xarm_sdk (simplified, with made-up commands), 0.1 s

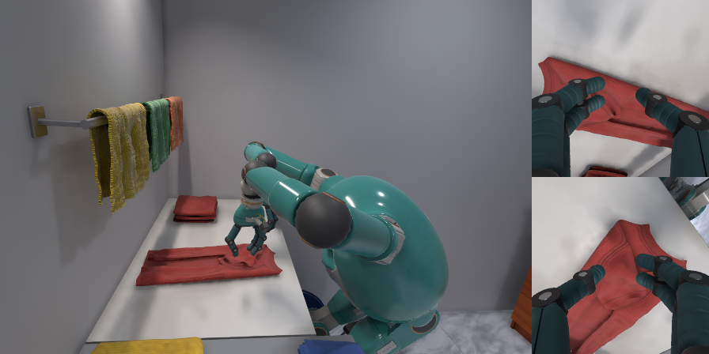R 369 -75 882, 2 2 -100, -73 69 0, 34, tips 0 -26 145, 12 25 146, -12 25 146. L 435 126 910, 9 -7 -99, 89 44 5, 34, tips 0 26 146, 12 -25 147, -12 -25 147. Base. Camera 474 868 1356, -11 -95 -29, -99 10 6
right.set_servo_cartesian([368.7, -75.1, 882.4, 179.9, 1.8, -133.4])
right.set_gripper_position(229)
right.move_thumb(0.0, -25.9, 145.3)
right.move_index(11.5, 24.8, 146.5)
right.move_middle(-11.5, 25.3, 146.2)
left.set_servo_cartesian([435.0, 126.0, 909.6, 177.2, 5.9, 116.1])
left.set_gripper_position(228)
left.move_thumb(0.0, 26.0, 145.7)
left.move_index(11.5, -24.8, 146.6)
left.move_middle(-11.5, -25.1, 146.9)
base.move(0.0, 0.0, 0.0)

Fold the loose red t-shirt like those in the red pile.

right.set_servo_cartesian([362.9, -78.0, 875.4, 179.9, 1.8, -124.4])
right.move_thumb(0.0, -26.0, 145.2)
right.move_index(11.5, 25.0, 146.4)
right.move_middle(-11.5, 25.5, 146.1)
left.set_servo_cartesian([413.6, 115.9, 900.6, 177.9, 5.1, 111.7])
left.set_gripper_position(229)
left.move_thumb(0.0, 26.1, 145.7)
left.move_index(11.5, -24.9, 146.5)
left.move_middle(-11.5, -25.2, 146.9)
